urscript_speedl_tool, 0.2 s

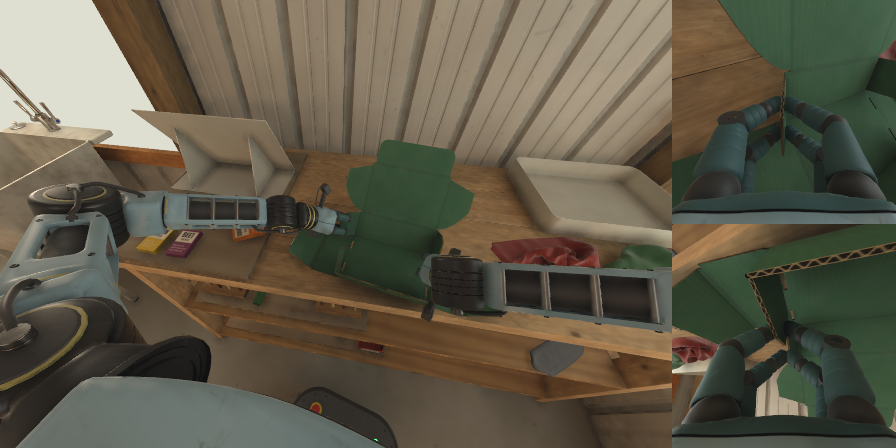R 240 466 269, 31 79 53, -86 0 51, 0, tips 18 -7 130, 19 5 129, -19 8 129, -19 -2 129. L 29 486 442, 68 60 42, 68 -29 -67, 0, tips 19 5 130, 19 -7 131, -19 -6 131, -19 6 130. Base. Head 22 48. Camera 1397, 0 74 67, 100 0 0

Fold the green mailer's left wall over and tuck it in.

speedl(in_tool([0.000, 0.000, 0.000, 0.00, 0.00, 0.00]), a=5) # right
rq_move(255) # right
set_thumb([0.000, 0.000, 0.000]) # right
set_index([0.000, 0.000, 0.000]) # right
set_middle([0.000, 0.000, 0.000]) # right
set_ring([0.000, 0.000, 0.000]) # right
speedl(in_tool([-0.019, 0.007, -0.009, -0.01, 0.29, 0.17]), a=5) # left
rq_move(255) # left
set_thumb([0.000, 0.000, 0.000]) # left
set_index([0.000, 0.000, 0.000]) # left
set_middle([0.000, 0.000, 0.000]) # left
set_ring([0.000, 0.000, 0.000]) # left
set_base([0.000, 0.000, 0.00])
set_head([0.00, 0.00])
